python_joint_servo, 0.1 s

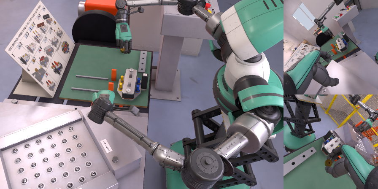R joints 112 59 -108 70 135 -89 -97, 522 -333 123, 0 -1 -100, -26 97 -1, 17, tips 15 28 124, 24 61 125, 6 57 125, -10 43 56, -22 42 51. L joints 100 47 -84 81 130 -67 -60, 561 117 178, 1 -21 -98, -4 98 -21, 67, tips 15 -6 125, 24 -88 126, 6 -88 125, -10 -40 66, -21 -39 59. Torso joints 201. Base. Camera 480 752 951, -4 -68 -73, -100 -2 7
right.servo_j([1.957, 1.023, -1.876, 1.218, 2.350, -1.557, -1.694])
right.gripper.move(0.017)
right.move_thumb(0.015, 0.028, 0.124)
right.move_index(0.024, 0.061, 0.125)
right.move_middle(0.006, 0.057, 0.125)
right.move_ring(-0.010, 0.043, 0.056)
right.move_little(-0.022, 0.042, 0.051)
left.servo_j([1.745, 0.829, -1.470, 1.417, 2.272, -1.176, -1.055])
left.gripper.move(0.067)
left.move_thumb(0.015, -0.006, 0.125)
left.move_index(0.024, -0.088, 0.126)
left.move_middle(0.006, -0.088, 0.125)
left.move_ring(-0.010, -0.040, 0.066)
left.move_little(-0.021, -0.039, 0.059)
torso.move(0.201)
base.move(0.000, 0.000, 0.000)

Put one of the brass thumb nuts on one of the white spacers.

right.servo_j([1.932, 0.952, -1.848, 1.204, 2.327, -1.666, -1.843])
right.gripper.move(0.002)
right.move_thumb(0.017, 0.041, 0.120)
right.move_index(0.023, 0.054, 0.123)
right.move_middle(0.005, 0.051, 0.122)
right.move_ring(-0.010, 0.042, 0.056)
left.gripper.move(0.068)
left.move_ring(-0.010, -0.040, 0.065)
base.move(0.000, 0.000, -0.001)
